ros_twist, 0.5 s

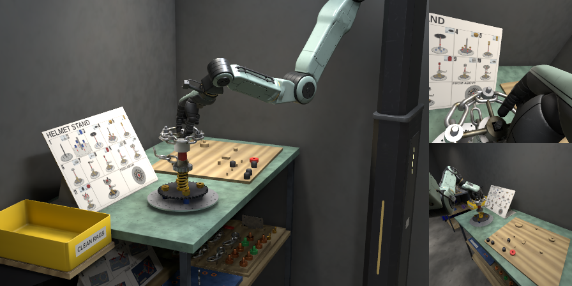R 456 499 241, 18 18 -97, 79 -61 4, 27, tips 20 24 149, 20 88 150, 8 52 87, -13 48 79. Camera -607 2163 763, 48 -84 -27, -87 -49 0

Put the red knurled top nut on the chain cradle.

twist: {linear: {x: -0.003, y: -0.047, z: 0.058}, angular: {x: 0.01, y: 0.01, z: 0.16}}
gripper: {position: 0.027}
thumb: {thumb_x: 0.000, thumb_y: -0.002, thumb_z: 0.000}
index: {index_x: 0.000, index_y: 0.000, index_z: 0.000}
middle: {middle_x: 0.000, middle_y: 0.000, middle_z: 0.000}
ring: {ring_x: 0.000, ring_y: 0.000, ring_z: 0.000}
